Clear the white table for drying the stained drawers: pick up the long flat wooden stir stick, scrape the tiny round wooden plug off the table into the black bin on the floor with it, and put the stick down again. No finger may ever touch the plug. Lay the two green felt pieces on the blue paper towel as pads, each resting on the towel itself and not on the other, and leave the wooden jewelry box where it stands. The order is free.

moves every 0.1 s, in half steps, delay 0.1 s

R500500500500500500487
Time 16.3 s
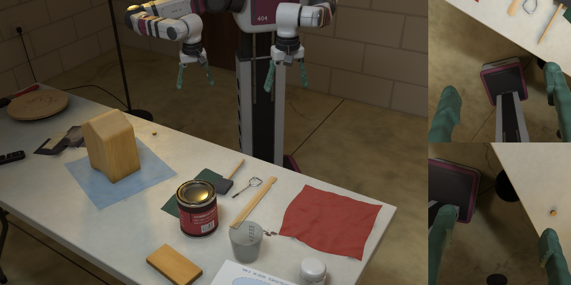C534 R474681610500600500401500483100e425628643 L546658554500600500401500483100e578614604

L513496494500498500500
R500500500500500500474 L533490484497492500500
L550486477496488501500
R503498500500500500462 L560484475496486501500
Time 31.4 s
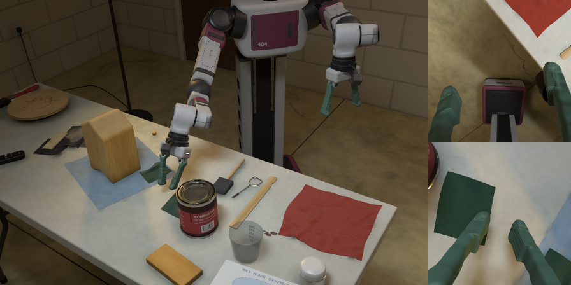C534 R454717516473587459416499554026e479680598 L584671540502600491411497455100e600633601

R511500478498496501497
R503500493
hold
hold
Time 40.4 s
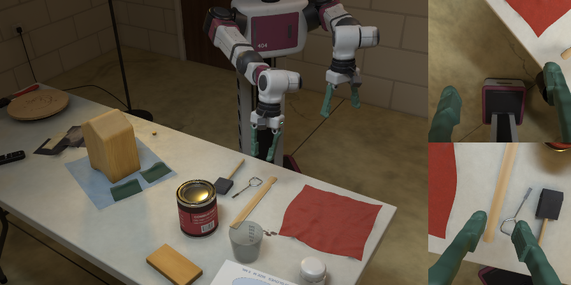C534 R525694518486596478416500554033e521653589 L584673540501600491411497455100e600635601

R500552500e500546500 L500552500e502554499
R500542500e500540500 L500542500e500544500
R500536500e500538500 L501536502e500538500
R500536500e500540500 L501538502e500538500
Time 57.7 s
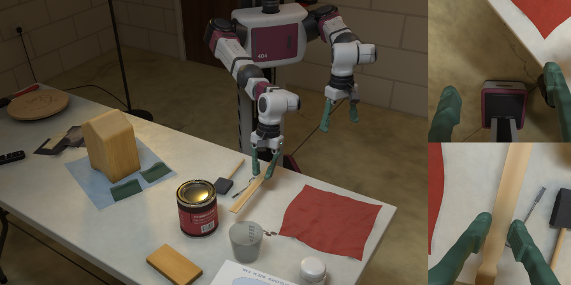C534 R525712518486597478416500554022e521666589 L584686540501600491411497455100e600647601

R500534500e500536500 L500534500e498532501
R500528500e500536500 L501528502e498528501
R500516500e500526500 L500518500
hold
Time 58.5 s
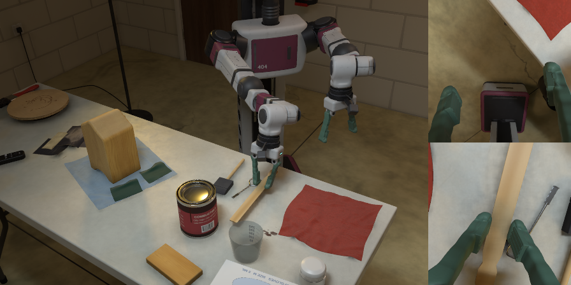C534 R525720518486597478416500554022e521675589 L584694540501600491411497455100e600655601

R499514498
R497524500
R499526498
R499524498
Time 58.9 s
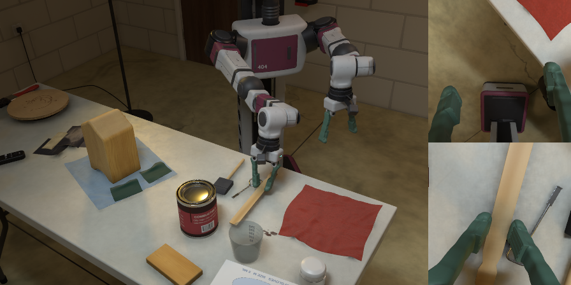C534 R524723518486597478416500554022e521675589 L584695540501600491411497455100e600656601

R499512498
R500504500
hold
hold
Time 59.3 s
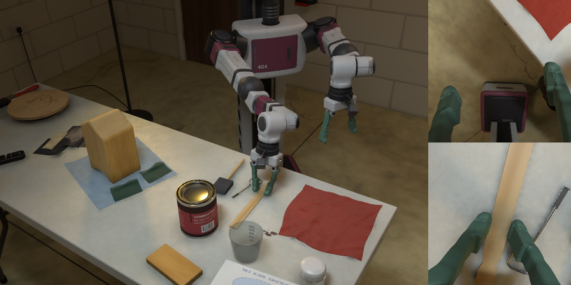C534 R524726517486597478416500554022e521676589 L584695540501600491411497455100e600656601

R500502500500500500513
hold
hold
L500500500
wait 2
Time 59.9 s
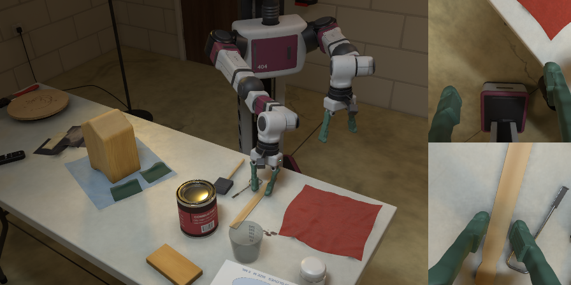C534 R524726518486597478416500554031e521676589 L584694540501600491411497455100e600656601

hold
hold
R500492500
R502474499
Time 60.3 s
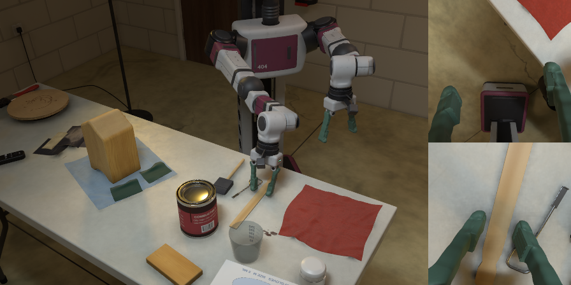C534 R524726518486597478416500554035e521676589 L584695540501600491411497455100e600656601

R503454500498500501507
R506440508495500503500
R508434514490500507519
R511432519487500509500
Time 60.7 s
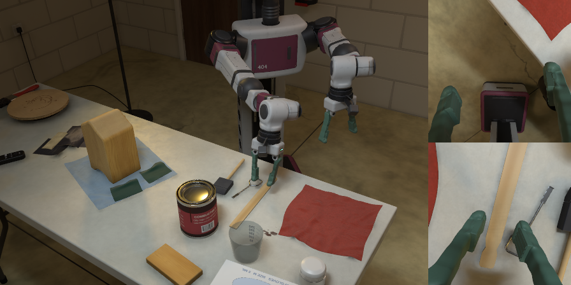C534 R525715518484596475415500553035e521676589 L584695540501600491411497455100e600656601

R511440519489500508523
R509454516492500506500
R504472509493500505500
hold
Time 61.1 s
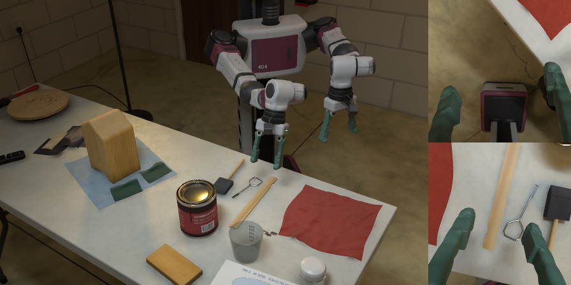C534 R527703522480592467415500553060e523681591 L584695540501600491411497455100e600656601

R500498500 L500500500
hold
hold
hold
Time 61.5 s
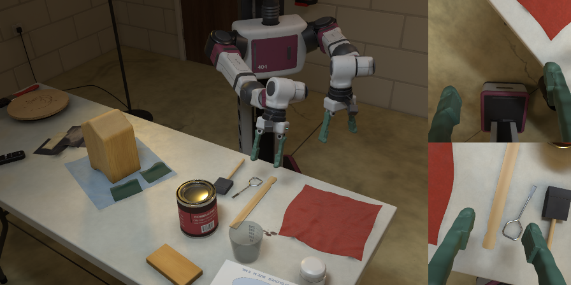C534 R527703522479592467415500553060e523681592 L584695540501600491411497455100e600656601

hold
hold
hold
hold
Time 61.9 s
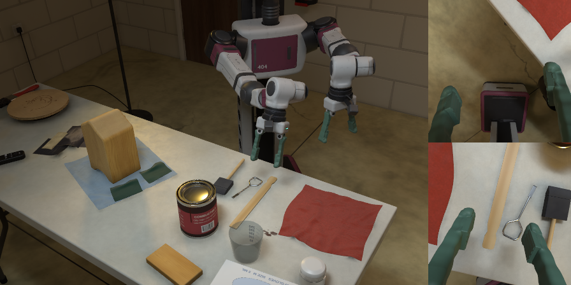C534 R527703522479592467415500553060e523681592 L584695540501600491411497455100e600656601

hold
hold
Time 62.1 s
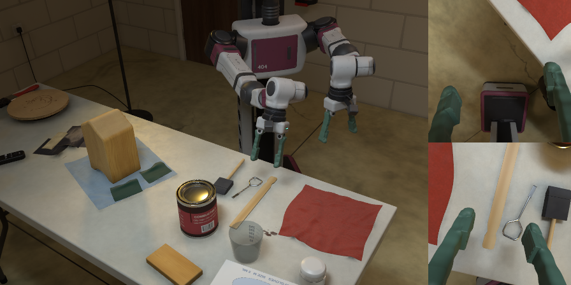C534 R527703522479592467415500553060e523681592 L584695540501600491411497455100e600656601

hold
hold
hold
hold
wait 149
done
